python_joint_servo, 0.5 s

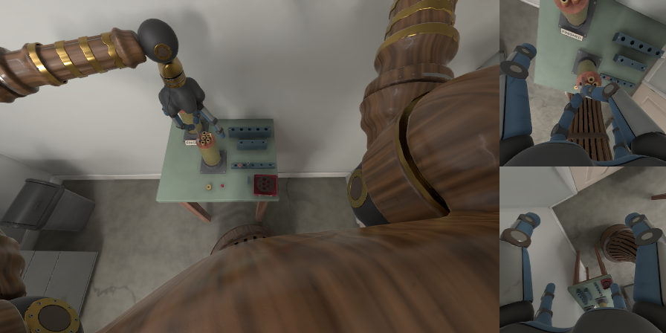R joints 30 107 85 116 72 87 -57, 108 -751 427, 0 0 -100, 0 100 0, 195, tips 0 -110 179, 109 0 179, 0 109 179, -109 0 179. L joints 28 91 -92 115 -90 87 40, 562 2 289, 0 0 -100, 67 -74 0, 6, tips 0 13 178, 115 0 177, 0 -12 179, -115 0 177. Torso joints 466. Base. Camera 94 -26 828, 39 -16 -91, -37 -93 0
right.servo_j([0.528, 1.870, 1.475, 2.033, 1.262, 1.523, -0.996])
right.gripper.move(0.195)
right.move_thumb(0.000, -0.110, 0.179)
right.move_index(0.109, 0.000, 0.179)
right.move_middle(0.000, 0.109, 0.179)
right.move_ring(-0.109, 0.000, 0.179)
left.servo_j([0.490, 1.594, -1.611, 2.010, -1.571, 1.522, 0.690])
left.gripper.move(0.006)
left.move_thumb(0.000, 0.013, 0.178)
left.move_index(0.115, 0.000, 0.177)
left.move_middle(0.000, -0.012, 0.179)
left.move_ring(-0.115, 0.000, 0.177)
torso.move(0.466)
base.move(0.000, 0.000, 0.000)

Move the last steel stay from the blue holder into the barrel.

left.servo_j([0.491, 1.701, -1.477, 1.989, -1.414, 1.603, 0.677])
left.gripper.move(0.000)
left.move_thumb(0.000, -0.003, 0.168)
left.move_index(0.116, 0.000, 0.177)
left.move_middle(0.000, 0.012, 0.162)
